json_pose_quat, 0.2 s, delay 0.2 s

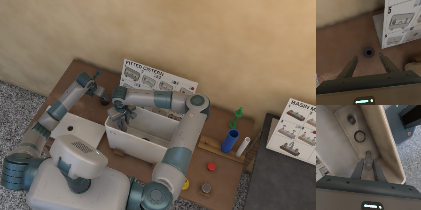R 514 6 195, 0 0 -100, -72 69 0, 33. L 709 196 97, 31 -10 -95, -29 -96 0, 83. Base. Camera -211 -263 1643, 52 7 -85, 20 -98 4
{"right": {"position": [0.514, 0.006, 0.195], "rotation": [0.000, 0.394, -0.919, 0.000], "gripper": 0.033}, "left": {"position": [0.709, 0.196, 0.097], "rotation": [0.025, 0.976, -0.144, 0.164], "gripper": 0.083}, "base": [0.000, 0.000, 0.000]}

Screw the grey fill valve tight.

{"right": {"position": [0.513, 0.006, 0.195], "rotation": [0.001, 0.208, -0.978, 0.000], "gripper": 0.017}, "left": {"position": [0.708, 0.196, 0.097], "rotation": [0.024, 0.976, -0.144, 0.164]}}
